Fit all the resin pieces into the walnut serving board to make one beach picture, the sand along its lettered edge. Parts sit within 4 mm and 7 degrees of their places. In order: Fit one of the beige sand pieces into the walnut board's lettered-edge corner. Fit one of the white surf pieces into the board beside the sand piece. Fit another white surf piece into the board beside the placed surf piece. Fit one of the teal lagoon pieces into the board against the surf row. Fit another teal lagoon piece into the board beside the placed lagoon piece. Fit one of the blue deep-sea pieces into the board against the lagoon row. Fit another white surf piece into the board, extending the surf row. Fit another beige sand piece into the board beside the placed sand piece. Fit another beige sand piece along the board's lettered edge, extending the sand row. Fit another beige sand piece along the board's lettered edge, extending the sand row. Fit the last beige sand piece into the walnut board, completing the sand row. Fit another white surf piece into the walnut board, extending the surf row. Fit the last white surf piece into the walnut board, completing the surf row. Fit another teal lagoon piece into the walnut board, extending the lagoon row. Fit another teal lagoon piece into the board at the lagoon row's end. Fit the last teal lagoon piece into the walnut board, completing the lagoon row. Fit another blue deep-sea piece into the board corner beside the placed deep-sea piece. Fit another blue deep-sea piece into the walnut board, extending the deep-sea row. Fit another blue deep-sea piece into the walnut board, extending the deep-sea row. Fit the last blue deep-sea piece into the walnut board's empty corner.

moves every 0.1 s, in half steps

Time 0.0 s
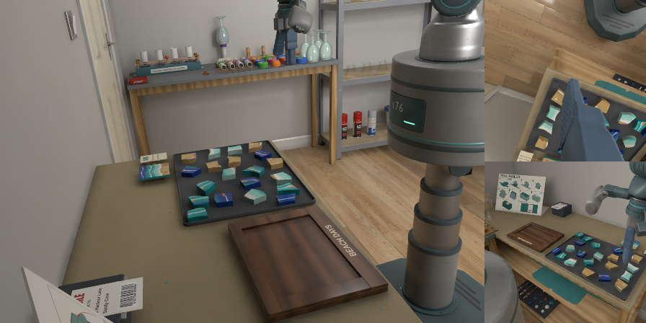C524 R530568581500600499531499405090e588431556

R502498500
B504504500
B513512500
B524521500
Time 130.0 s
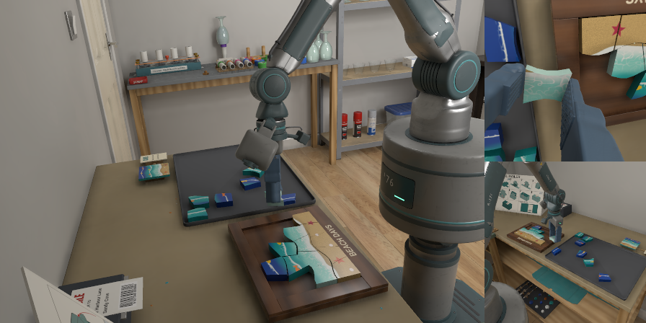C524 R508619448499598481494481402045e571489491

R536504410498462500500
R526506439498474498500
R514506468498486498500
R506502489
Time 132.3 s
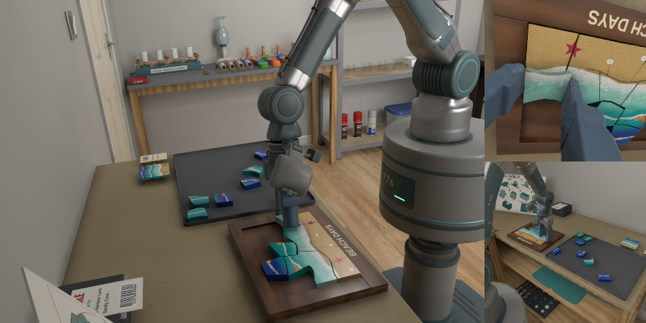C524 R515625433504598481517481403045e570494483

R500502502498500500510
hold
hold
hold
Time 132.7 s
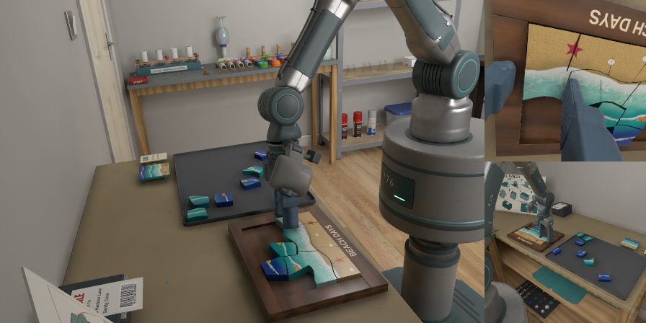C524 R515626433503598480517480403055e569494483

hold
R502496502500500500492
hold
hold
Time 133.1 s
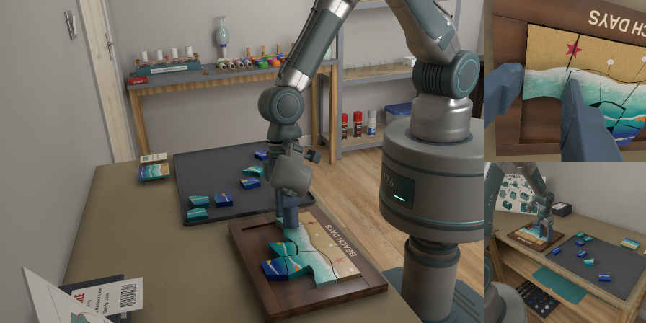C524 R515625433503598480517480403047e570494483

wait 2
R500486502
R501474504500500500494
R498472517500506500500
R494480536500514500500
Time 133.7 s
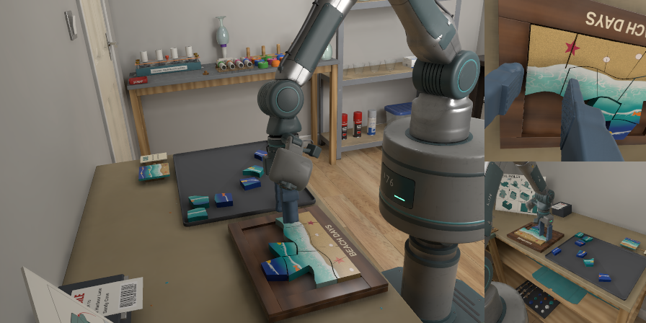C524 R515622434503598480515480403046e571492485

R485488571498526500500
R479492601498536500500
R475494620498542500500
R474496626500546500500
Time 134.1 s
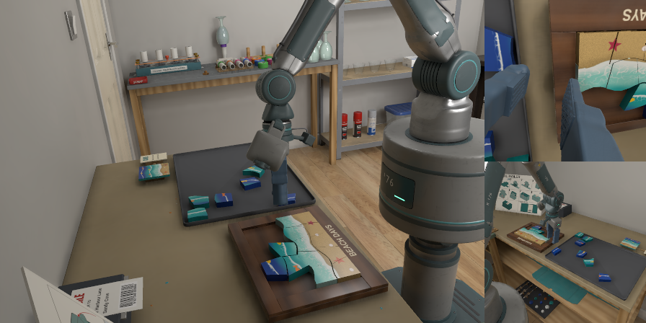C524 R510620453498598479492479403041e571488495

R473498633500548500500
R472498635500548502500
R470496637500546502500
R472498637500546502500
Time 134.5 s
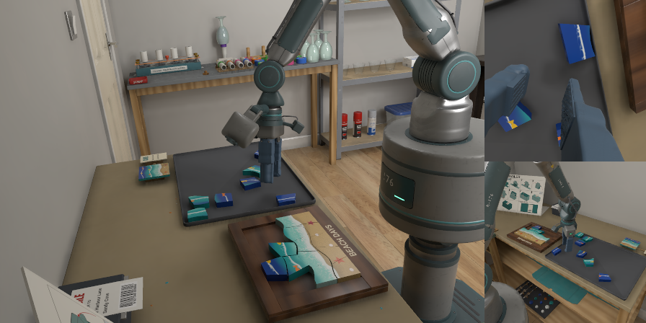C524 R504620481491597479459477412041e571485508

R474502635500546502500
R476506624500542502500
R481514594500532502500
R489520562502520500500
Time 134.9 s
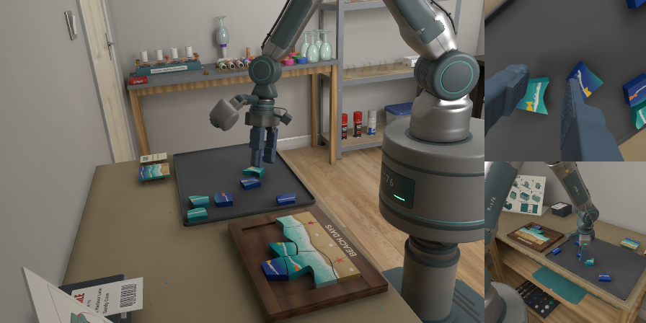C524 R498622507484597481435476428041e570485520

R496514528
R500504508502502502500
hold
hold
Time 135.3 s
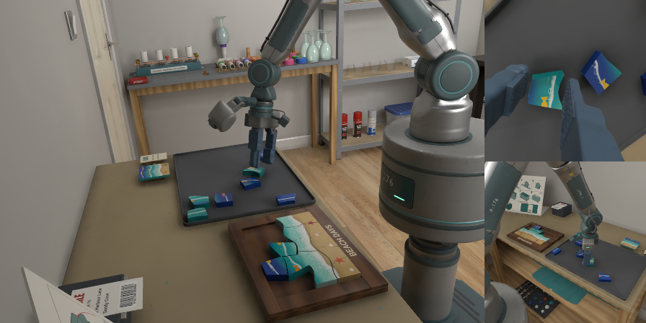C524 R497624511484597483432476430041e568486521

hold
hold
R502498498
R503498495
hold
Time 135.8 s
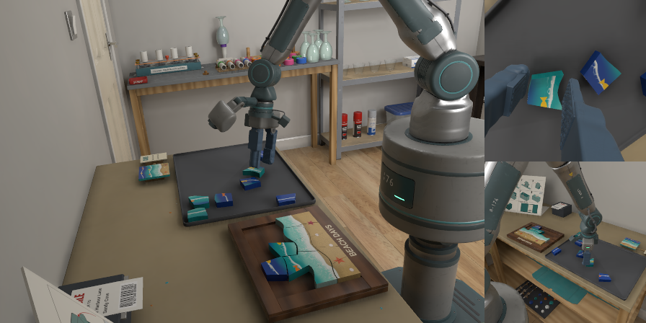C524 R497624510484597483432477430041e568486521

hold
hold
R500510500
R500522500
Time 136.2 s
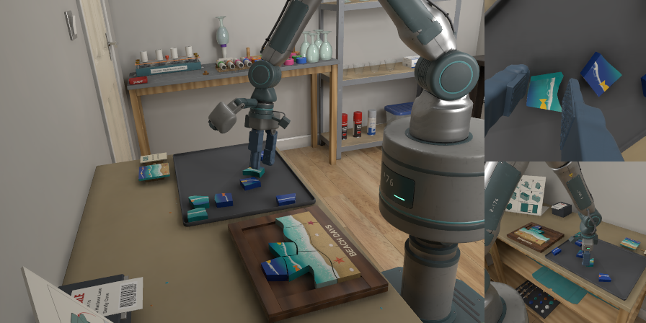C524 R497625510484597483433477430041e567486521

R500524500
R502516500
R502506500
R502500500498500502490
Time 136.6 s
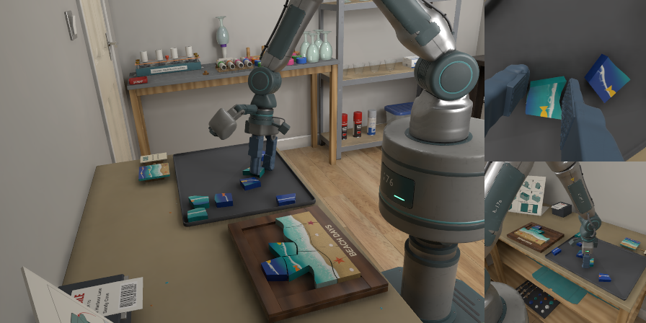C524 R497629510484597483433476430041e565489521

hold
R502498500500500500500
hold
hold
